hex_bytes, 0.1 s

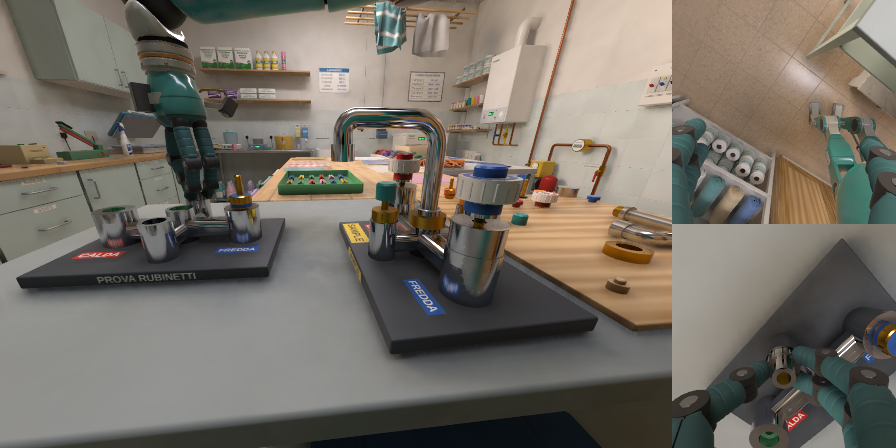R -212 71 351, 2 100 -2, 77 -2 -63, 16, tips 0 -19 144, 12 15 146, -12 12 146. L -421 -107 -172, 0 100 0, 79 0 62, 126, tips 0 75 145, 12 -74 147, -12 -74 147. Base. Head -38 20. Camera 1009, 0 34 94, 100 0 0

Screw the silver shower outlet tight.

7FE7F48068027F3A64FE6800800800800800800800800800800800800800800800000800800800800800800800800800800800800800800
